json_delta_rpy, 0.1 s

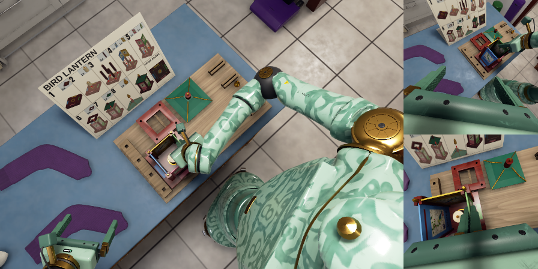R 433 -51 1024, 48 -13 -87, -26 -97 0, 2. L 479 266 1217, 28 -57 -78, -90 -44 0, 110. Base. Camera 278 56 1938, 12 -19 -98, -84 -54 0

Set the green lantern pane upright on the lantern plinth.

{"right": {"position": {"x": -0.4, "y": -0.5, "z": 0.0}, "grip": 0.31}}
